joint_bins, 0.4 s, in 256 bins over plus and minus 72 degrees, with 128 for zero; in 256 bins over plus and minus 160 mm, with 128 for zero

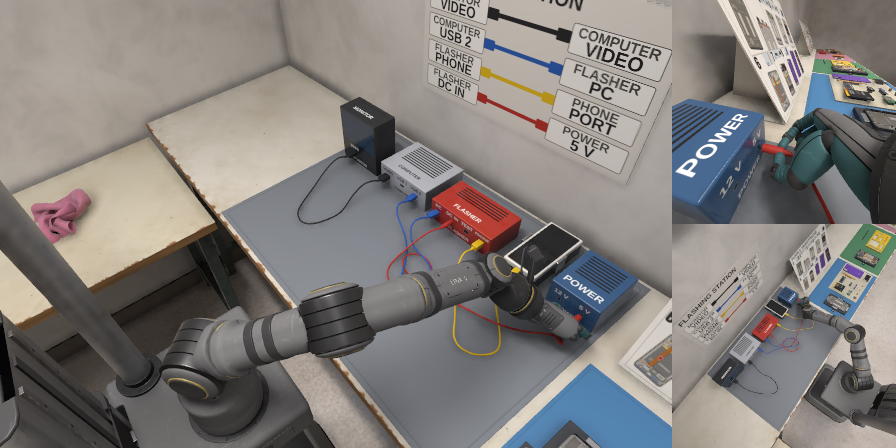R joints 47 56 42 76 -103 47 150, 642 -293 31, 65 -7 -76, -10 -99 0, 2, tips 14 26 90, 16 44 92, 6 37 53. Torso joints 492. Base. Camera 82 -457 796, 35 62 -70, 81 -58 -11

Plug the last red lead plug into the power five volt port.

129 128 128 127 127 123 124 0 129 133 126 129 124 125 128 128 128 128 128 128 128
